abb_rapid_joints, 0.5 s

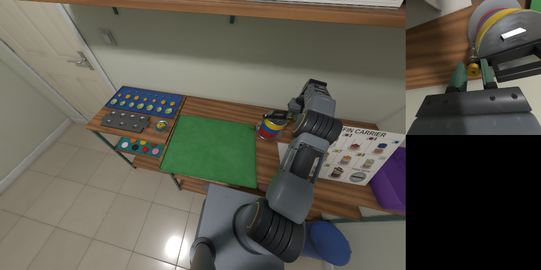R joints 17 61 46 0 73 165, 658 -181 161, 1 0 -100, 2 100 0, 30. Torso joints 547. Base. Head 14 55. Camera 9 184 744, 55 14 -82, 25 -97 0
MoveAbsJ [16.8,61.1,45.7,0.0,72.9,164.5], vmax, fine, tool0;
g_MoveTo 29.8;
Set_torso [547.2];
Set_base [0.0,0.0,0.0];
Set_head [14.5,55.5];

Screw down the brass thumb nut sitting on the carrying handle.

MoveAbsJ [16.7,59.7,44.6,-0.4,75.1,145.3], vmax, fine, tool0;
